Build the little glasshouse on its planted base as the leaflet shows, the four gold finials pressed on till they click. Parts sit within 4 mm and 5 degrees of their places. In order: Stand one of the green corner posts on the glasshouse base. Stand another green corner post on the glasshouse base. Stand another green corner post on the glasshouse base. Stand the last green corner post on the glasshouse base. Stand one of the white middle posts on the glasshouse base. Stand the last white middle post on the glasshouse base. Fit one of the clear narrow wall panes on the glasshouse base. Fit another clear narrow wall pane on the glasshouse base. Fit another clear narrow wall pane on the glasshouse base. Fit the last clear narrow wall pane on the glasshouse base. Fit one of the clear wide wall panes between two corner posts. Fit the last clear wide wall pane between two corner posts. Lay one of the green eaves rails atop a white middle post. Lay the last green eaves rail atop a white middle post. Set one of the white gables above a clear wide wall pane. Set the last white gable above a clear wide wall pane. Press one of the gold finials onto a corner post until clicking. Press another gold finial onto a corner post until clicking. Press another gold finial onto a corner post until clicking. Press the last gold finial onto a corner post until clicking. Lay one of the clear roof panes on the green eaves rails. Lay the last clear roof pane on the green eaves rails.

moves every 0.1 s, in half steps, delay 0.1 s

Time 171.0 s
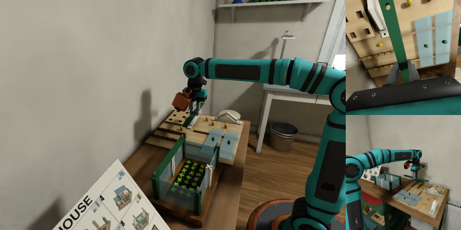C528 R520618465500600500591500458023

R507466373
R508490362
R508500360498502501500
R507504358
R508504360
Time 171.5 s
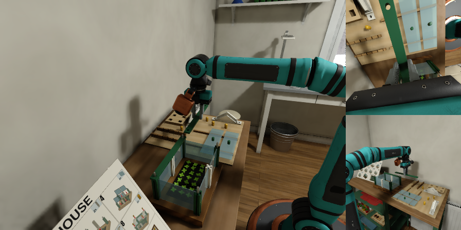C528 R521612440500600501590500457023

R508506359
R508504359
R508504359
R508504359
R508504359
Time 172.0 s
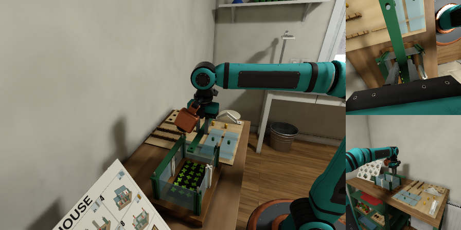C528 R522613411500600501590500457023

R508504359
R507504366
R508508381497500499500
R506516415
R505522449
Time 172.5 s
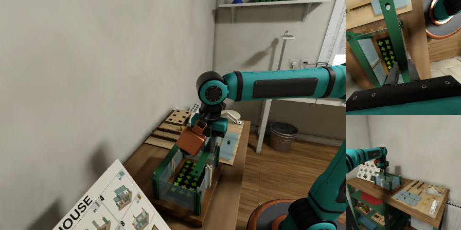C528 R524614384500600501590500457023

R502520477
hold
hold
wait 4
R502498504
hold
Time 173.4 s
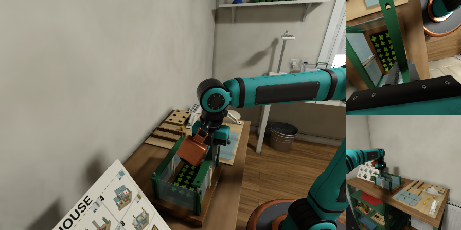C528 R524618380500600500590499457023

hold
hold
hold
R504506498
R504514498
R504522498
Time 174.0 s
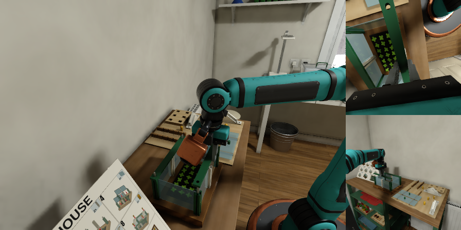C528 R524618380501600500590499457023

R502526499
R500528500
R503532501
R503528501
R503520501
